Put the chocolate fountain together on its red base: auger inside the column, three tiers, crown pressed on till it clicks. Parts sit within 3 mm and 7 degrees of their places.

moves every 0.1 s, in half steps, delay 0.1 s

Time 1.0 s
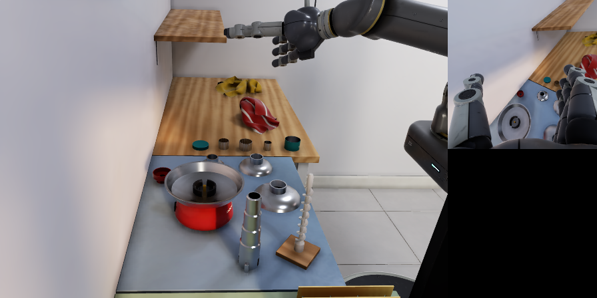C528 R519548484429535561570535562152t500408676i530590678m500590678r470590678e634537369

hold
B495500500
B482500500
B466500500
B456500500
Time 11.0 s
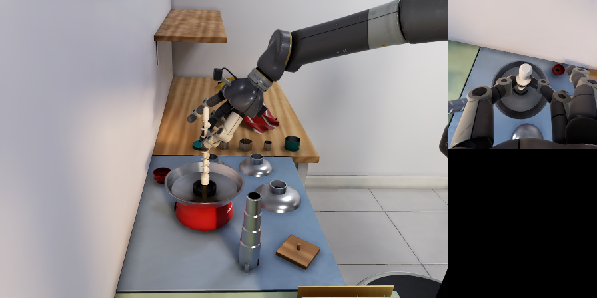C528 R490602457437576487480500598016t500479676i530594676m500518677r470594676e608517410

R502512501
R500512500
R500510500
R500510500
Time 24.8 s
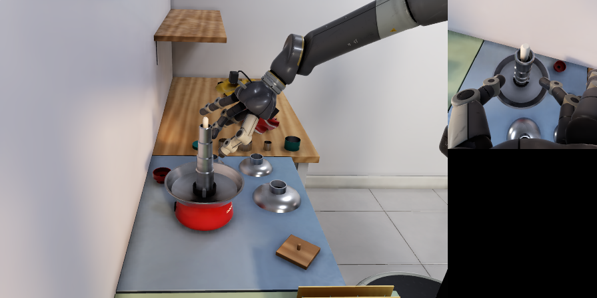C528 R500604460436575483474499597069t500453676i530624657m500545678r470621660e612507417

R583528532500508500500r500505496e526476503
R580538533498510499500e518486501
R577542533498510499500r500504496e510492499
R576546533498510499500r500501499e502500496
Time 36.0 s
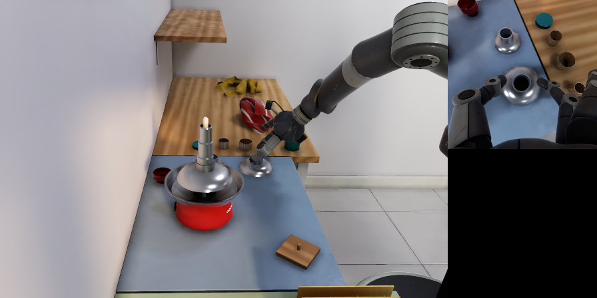C528 R530644521439577521533499595057t500457675i530624658m500538677r470623659e590532427

R503520499t500500501i500501499m500503501r500503498
Ri500502498m500504501
R500502500i500503497r500502498
Ri500505496
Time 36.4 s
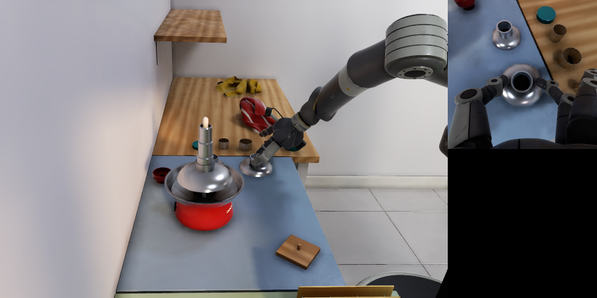C528 R531648521439576522533499594056t500459676i530621660m500538678r470624657e588537427

Rt500499500
Ri500503497
Rt500509500i500503497m500491500
R500500500t500512500m500488500
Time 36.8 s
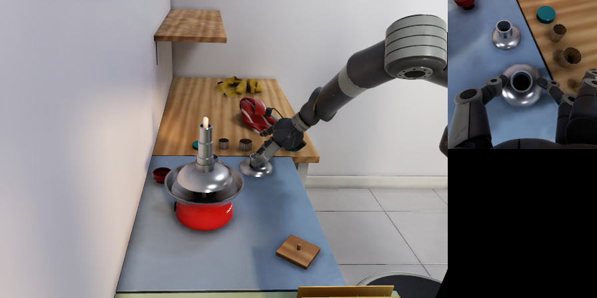C528 R531648521439576522533499594058t500458676i530621660m500540678r470625657e587537427

R498502499t500512500m500488500
Rt500503499m500496499r500499500
Rt500507497i500502498m500489496r500495504
Rt500513495i500498502m500477492r500493506
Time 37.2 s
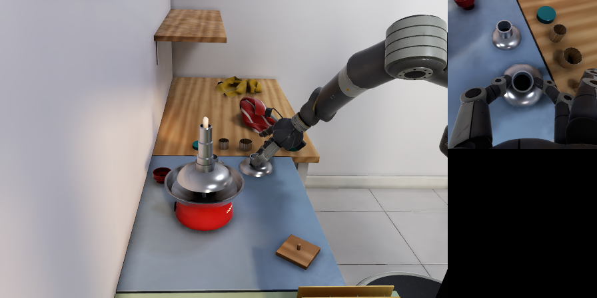C528 R530648521439576522533499594041t500467676i530620661m500531678r470624658e587537427

Rt500516495i500494505m500475491r500492506
R500488500t500517495i500493505m500474491r500492506
R500466500t500519494i500492506m500472490r500492506
R499438497i500494504r500492505
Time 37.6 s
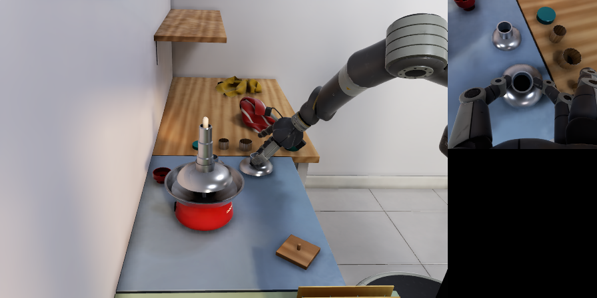C528 R530646521439576522533499594038t500468675i530613666m500529677r470614665e588537427

R498412492500498500500i500494504r500492505
R490398485500496500500r500492505e547418494
R485398478498496499500i500496503r500492505e555420491
R481402472498496499500i500496502r500492505
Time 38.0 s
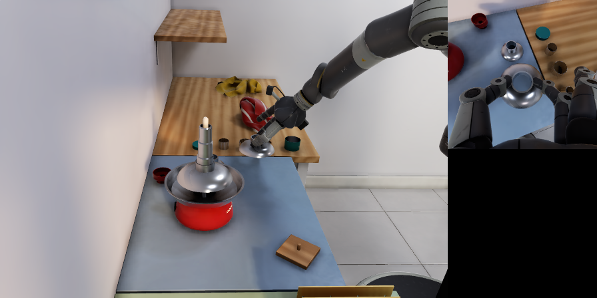C528 R529630519439576521531499595037t500468675i530608670m500528677r470606670e595522426

R478404465500496500500i500498501r500491504
R471406457500496500500i500501499
R468410450500496500500i500498501r500496502
R465416447500494500500e550466475
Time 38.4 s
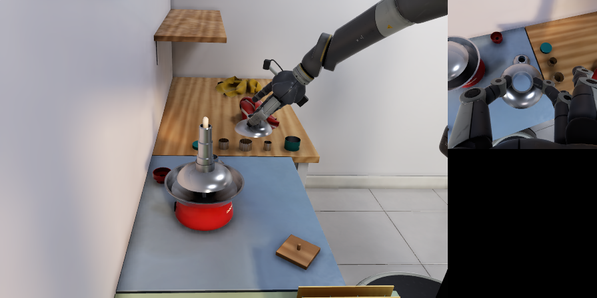C528 R524606510438576519528500596037t500468675i530605672m500528677r470595676e609507423

R463420443500494500500
R459426438500496500500i500497501
R457430433500496500500
R456434430500494500500i500497501
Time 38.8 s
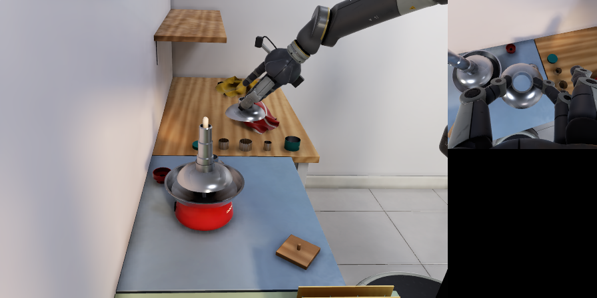C528 R515589497438576517525500597037t500468675i530601674m500528677r470595676e619501417

R454440429500494500500i500496502
R452446426500496500500e509520464
R449452422500496500500i500496502e502526462
R448460416500496500500e499526470
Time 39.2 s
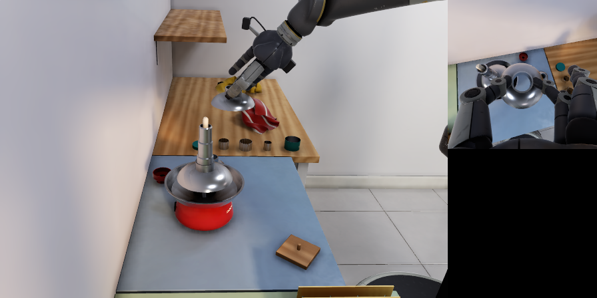C528 R505576481437577515522499598037t500468675i530597676m500528677r470595676e623503410

R446468416500496500500e495528472
R450482420499496502500e489530474
R456500430499496502500
R466516449
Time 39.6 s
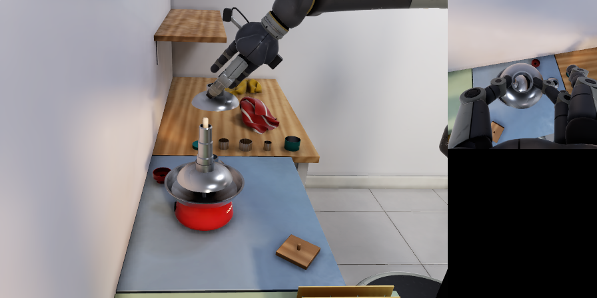C528 R494571462437577513519499598037t500468675i530595676m500528677r470595676e622509403

R481526472
R493522487
R499510497
hold
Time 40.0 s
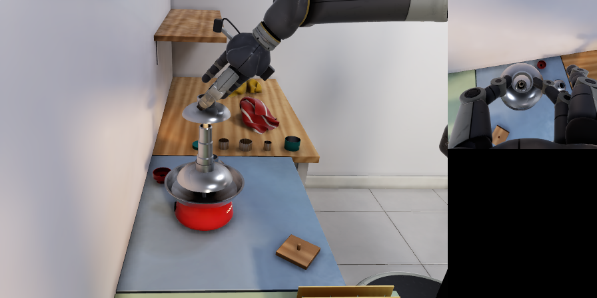C528 R490575457437577512519499598037t500468675i530595676m500528677r470595676e620514400

hold
R500498500
hold
R500502500
R500520500
R500542500
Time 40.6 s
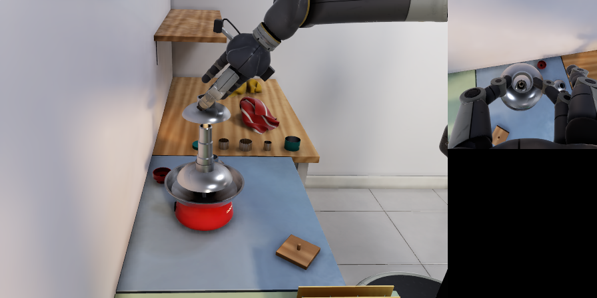C528 R490575457437577512518500598037t500468675i530595676m500528677r470595676e620514400

R498564499502500501500
R498578499e486528488
R501574498e487528491
R502562501e488522493
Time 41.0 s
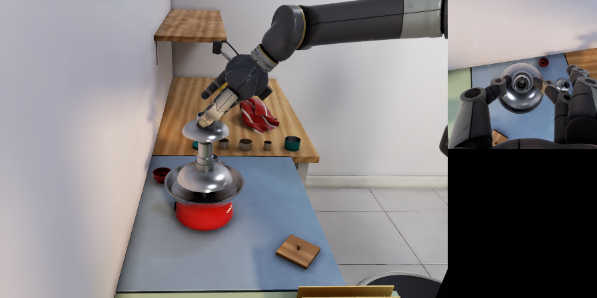C528 R490586457437576513518499598037t500468675i530595676m500528677r470595676e618518399

R502552501
R502546501
R502542501
R502538501
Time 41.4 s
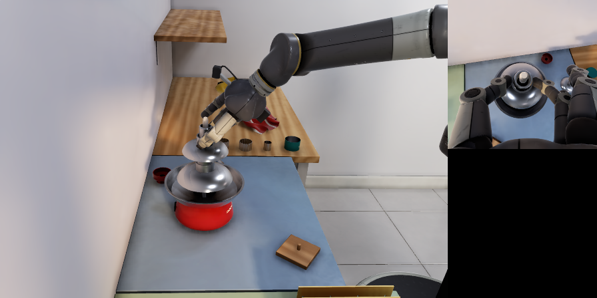C528 R490601457437576513518499598037t500468675i530595676m500528677r470595676e615522398

R500528500
R501518498
R500508500
hold
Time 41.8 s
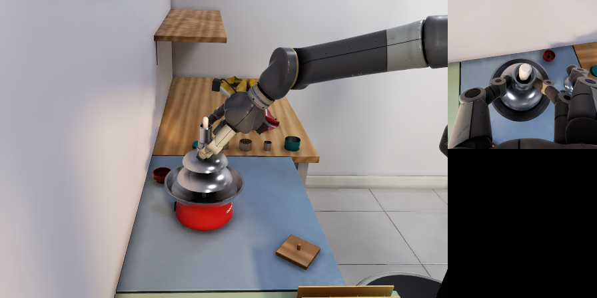C528 R490608457437576513519499598037t500468675i530595676m500528677r470595676e613525397

hold
hold
R501500498t500510497m500486496
Rt500499500m500499500
R500502500t500498500m500501500
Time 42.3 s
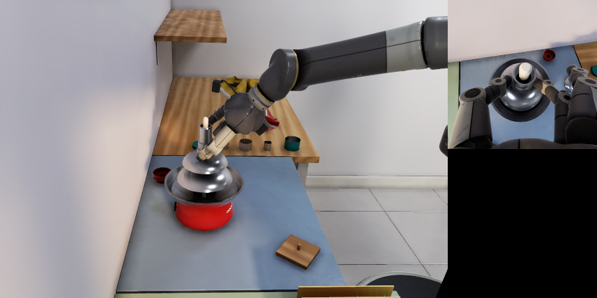C528 R490608457437576513519499598038t500468675i530595676m500529677r470595676e613525397

Rt500497500m500502500
Rt500497500m500503500
Rt500492500i500508496m500509500r500508496
Ri500517491m500511500r500517491
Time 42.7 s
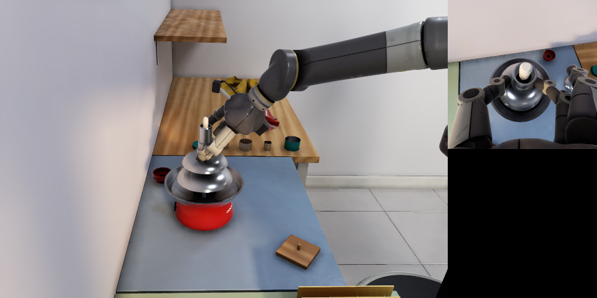C528 R490608457437576513519499598044t500465675i530595676m500532677r470595676e613525397

Ri500517490r500520488
Ri500515490m500503500r500519487
R505498498i500511492
R523492495t500499501i500511491r500509492
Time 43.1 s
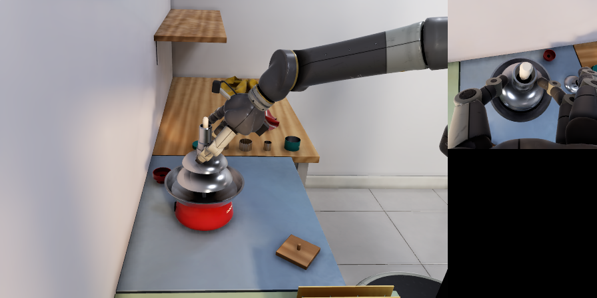C528 R490608457437576513519499598060t500458675i530614665m500541677r470617663e613525397

R542480494i500508493r500505495
R557460504m500500501r500504497e547458494
R561450522498498499500e545450504
R544464556e514454528
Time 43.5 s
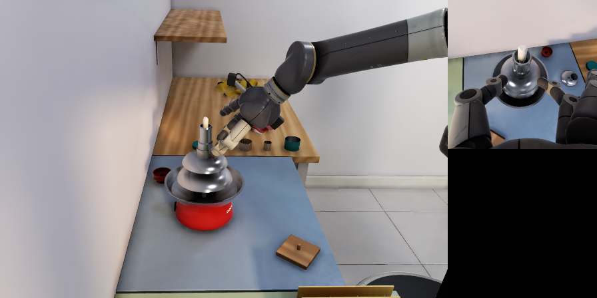C528 R500602456436576512518499598060t500458676i530624658m500541678r470624657e620519396

R520486589e478466547
R500510603501498498500e454482559
R492522601501496498500e443498562
R488530596498496499500e438510562
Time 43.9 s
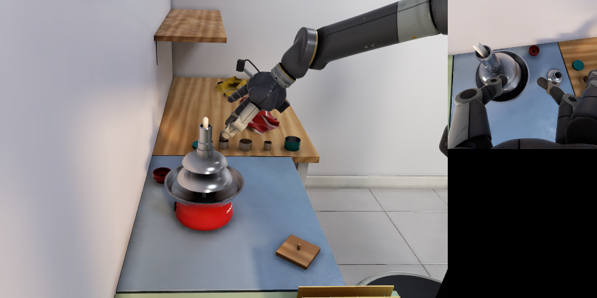C528 R504600473436576512517499599060t500458676i530624657m500541678r470625657e618511405

R486538595e437518561
R484542592500498500500e437524561
R483546589500498500500e438532562
R482552586499498502500e440540563
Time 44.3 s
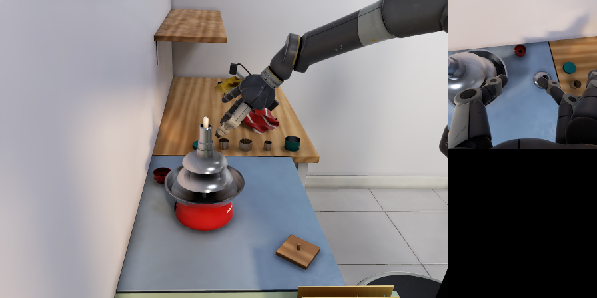C528 R500609496437577509514500599060t500458676i530624657m500541678r470625657e604515419

R481558583499498502500e442546564
R483564577500498500500e446552561
R483568568500498500500e451554560
R485568551e461552547
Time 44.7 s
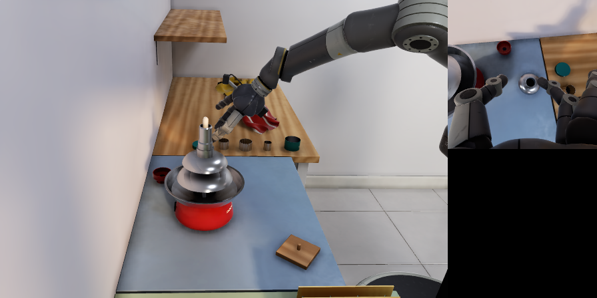C528 R496623514437577508512500599060t500458676i530624657m500541678r470625657e591525433

R490562535e470548534
R495550518e480538519
R499536506e487528507
R499518502
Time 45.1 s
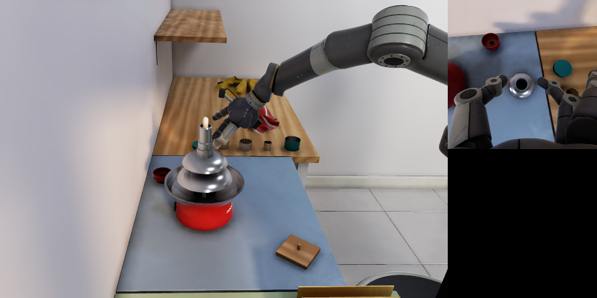C528 R494635521437577507512501599060t500458676i530624657m500541678r470625657e584535441

R500506500
R501500498500498500500
R501500498
hold
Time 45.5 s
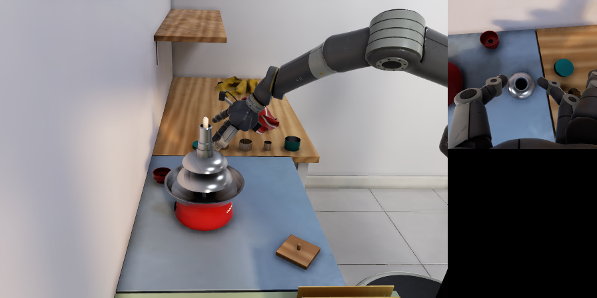C528 R494636521436577507511500599060t500458676i530624657m500541678r470625657e583537441

R500508500t500501500m500499500
R500536500t500504499i500499501m500493499r500499501
R500560500502502501500t500503500i500501500m500497500r500500499
R499558502t500505499i500498502m500493499r500499501
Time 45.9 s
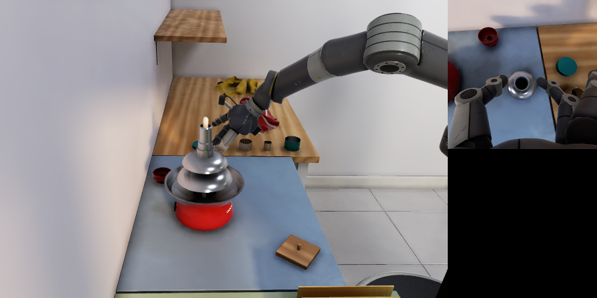C528 R494640521437577507511501599058t500458676i530624657m500540678r470624657e583539442

R500540500t500501500i500500499m500501500r500501499
R500518500m500501500
Rt500499500i500504497
R500498500i500503497
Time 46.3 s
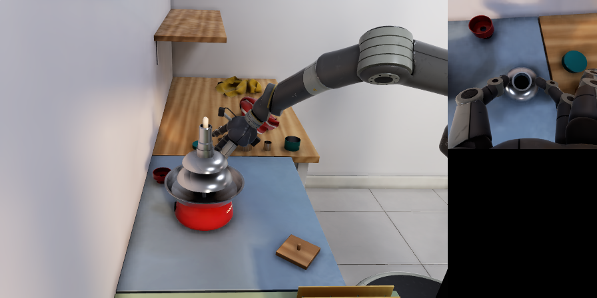C528 R494649521436577508512500599052t500461676i530620661m500537678r470623659e581545442

Ri500504496
Rt500505500m500495500r500502498
R500502500t500512500i500501499m500488500
hold
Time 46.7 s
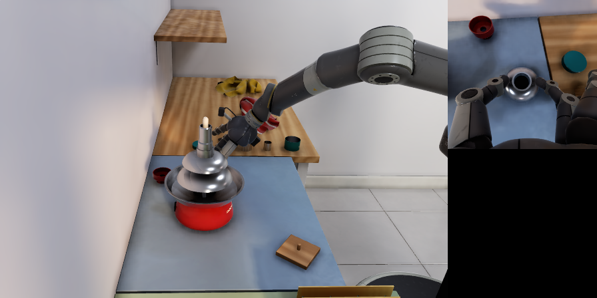C528 R494649521436577508512500599049t500463676i530625657m500535678r470623659e581545442

R500502500t500504500m500498500r500502498
Rt500505499i500498502m500492498r500501499
Rt500512496i500494505m500481493r500498502
Rt500518494i500493506m500471489r500494505
R500496500t500518494i500492506r500492507
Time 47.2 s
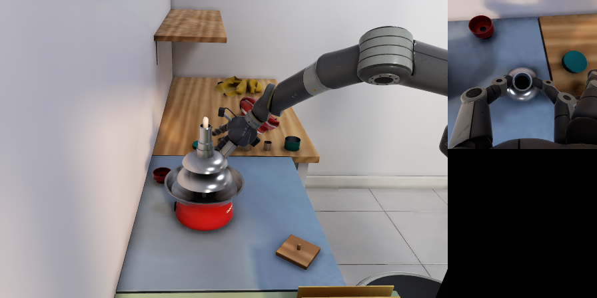C528 R494649521436577508512500599034t500470676i530623659m500527677r470621660e581545442

R500476500t500519494i500492506m500473490r500491507
R501450498t500516495i500492506m500477492r500493505e511468492
R501420494t500514496i500492505m500480494r500495504e518452487
R500402488t500508498i500492505m500489497r500496503e525440484
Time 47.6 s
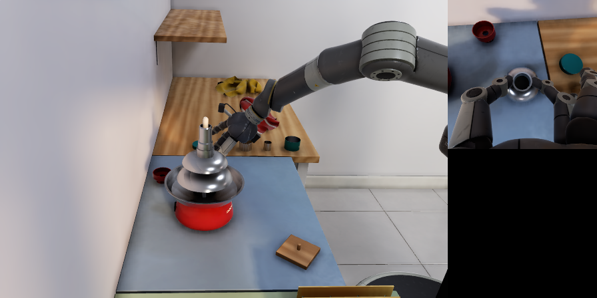C528 R494644521436577508512500599032t500471675i530613666m500526677r470612668e582541442

R498396478t500510497i500492505m500486496e529436480
R499398472t500512496i500492505m500482494e534436475
R498400462t500514496i500492505m500479493e539440471
R496404457t500516495i500493504m500476492e541446468
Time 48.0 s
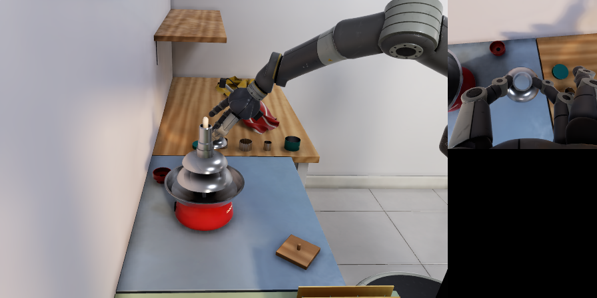C528 R494622516436576508512500599033t500470675i530604672m500527677r470608670e588528437

R497408448t500518494m500474490e541452463
R496412441i500498501m500472490e543456460
R495416434500498500500e544462458
R494422428t500518494i500499500e544470458
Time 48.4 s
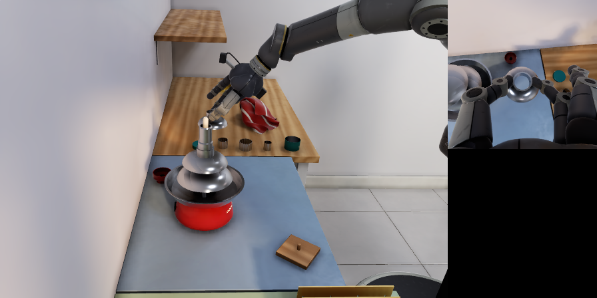C528 R493602505436576508512500599032t500471675i530597676m500526677r470608670e598516428

R494426424e545474456
R494432419e543480455
R493436414i500498500e542488452
R492444411e539496451
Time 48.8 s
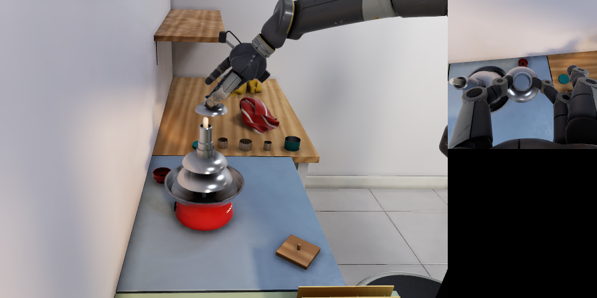C528 R492585489436576508511500599032t500471675i530596676m500526677r470608670e608510419

R494452408
R495462406
R494476412
R494494428
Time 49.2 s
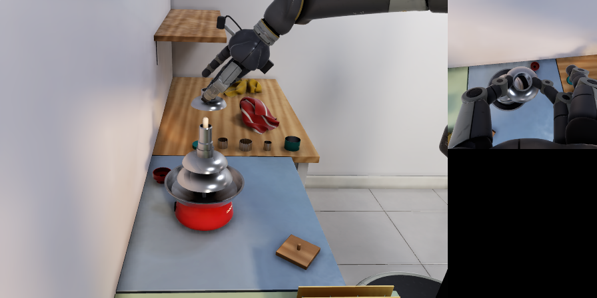C528 R491575469436576508511500599032t500471675i530594676m500526677r470608670e616510408

R496510454
R498518474t500513496i500500501m500481494
R500514491t500508498i500499501m500489497r500499500
Ri500499501
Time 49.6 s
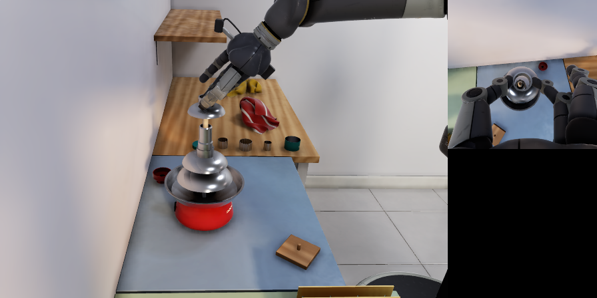C528 R490576457436576508511500599032t500471675i530594676m500526678r470608670e619513402

hold
Ri500501500r500496502
R500506500r500494503
R500524500e494516490
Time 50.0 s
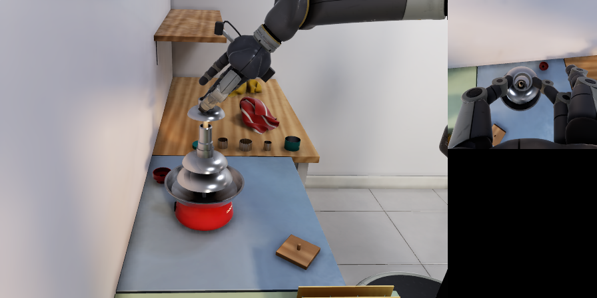C528 R490576457436576507511500599033t500470676i530594677m500527678r470606671e619513402

R500542500503500499500r500495503e492522486
R498548499r500495502
R500544500
R502540501
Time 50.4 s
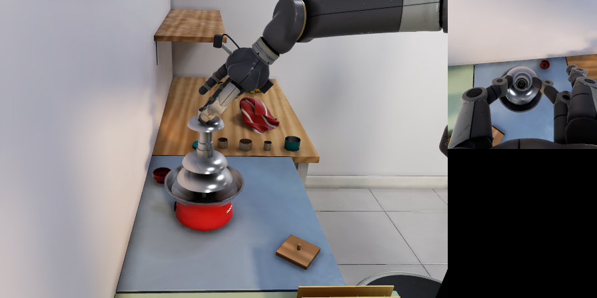C528 R490584457436577508511498599033t500470676i530595677m500527678r470599675e618516400

R500538500r500498501
R500542500
R500540500
R501532498
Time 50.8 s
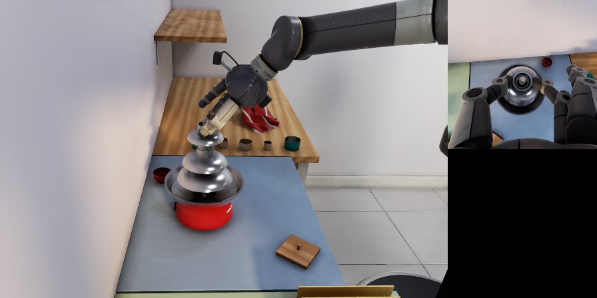C528 R490593457436577508511498599033t500470676i530595677m500527678r470595676e616519400

R503520499
R502508501
hold
Rm500486496
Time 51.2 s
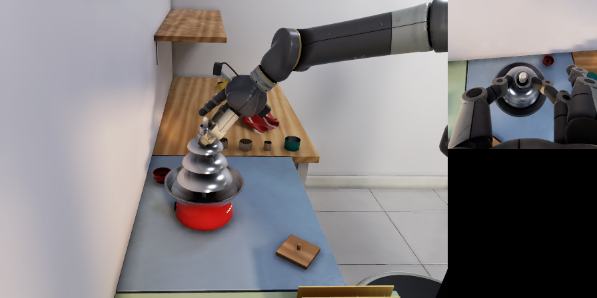C528 R490598457436576508511498599033t500470676i530595677m500527678r470595676e615520400

hold
R500502500t500507498m500489497
R500504500t500502499m500497499
Rt500499500m500501500
Rt500498500m500502500
Rt500497500m500503500
Rt500495500i500502499m500505500r500502499
Rt500485500i500515491m500514500r500515492
